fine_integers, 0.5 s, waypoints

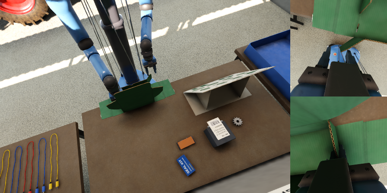R 440 -134 818, 24 0 -97, 0 -100 0, 6. L 296 157 861, 28 0 -96, 1 -100 1, 50. Base. Camera 912 1 1717, -45 5 -89, 31 94 -11
44020,-13430,81772,-31181,50,-3790,647,29618,15707,86092,31064,181,4430,5009,0,0,0

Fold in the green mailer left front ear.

43840,-13534,80579,-31160,73,-3846,0,37163,17590,85150,31223,166,3271,5010,-14,2,1
